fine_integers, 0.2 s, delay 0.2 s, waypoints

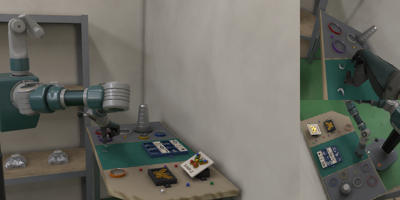R 439 -14 32, 12 4 -99, 76 63 12, 18, tips 17 24 106, 17 70 108, 6 44 74, -10 40 66, -22 39 59. Base. Camera -127 -1411 573, 48 85 -22, 87 -49 1
43860,-1408,3176,13006,27557,1385,1776,1708,2394,10628,1684,6983,10793,625,4357,7394,-1025,4029,6576,-2160,3936,5918,0,0,0

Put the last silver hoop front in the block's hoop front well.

42624,-431,1384,11977,28906,160,1776,1702,2390,10626,1743,6944,10790,626,4359,7405,-1035,4048,6526,-2087,3913,5962,19,-3,5
